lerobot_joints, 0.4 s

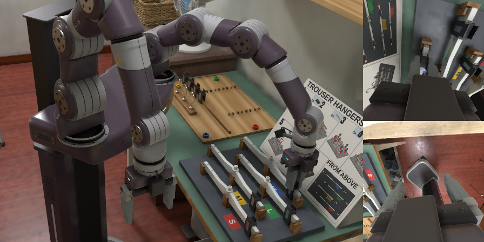R joints 20 4 27 125 0 25 11, 311 -279 211, 0 0 -100, -52 -85 0, 94. L joints -5 55 21 63 0 41 -34, 560 149 85, 1 0 -100, -63 -78 0, 18. Torso joints 768. Base. Camera 693 -936 931, -36 76 -53, 89 46 6
{"right_j1.pos": 19.9, "right_j2.pos": 3.7, "right_j3.pos": 27.4, "right_j4.pos": 124.6, "right_j5.pos": 0.3, "right_j6.pos": 24.5, "right_j7.pos": 11.4, "right_grip.pos": 100, "left_j1.pos": -4.5, "left_j2.pos": 54.8, "left_j3.pos": 20.9, "left_j4.pos": 62.7, "left_j5.pos": 0.2, "left_j6.pos": 41.2, "left_j7.pos": -34.4, "left_grip.pos": 19, "t1.pos": 767.8, "forward.pos": 0.0, "left.pos": 0.0, "turn_left.pos": 0.0}

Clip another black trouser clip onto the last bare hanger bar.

{"right_j1.pos": 19.9, "right_j2.pos": 3.7, "right_j3.pos": 27.4, "right_j4.pos": 124.6, "right_j5.pos": 0.3, "right_j6.pos": 24.5, "right_j7.pos": 11.4, "right_grip.pos": 100, "left_j1.pos": -4.5, "left_j2.pos": 55.6, "left_j3.pos": 20.9, "left_j4.pos": 62.2, "left_j5.pos": 0.2, "left_j6.pos": 40.9, "left_j7.pos": -34.4, "left_grip.pos": 37, "t1.pos": 767.9, "forward.pos": -0.1, "left.pos": 0.0, "turn_left.pos": 0.0}
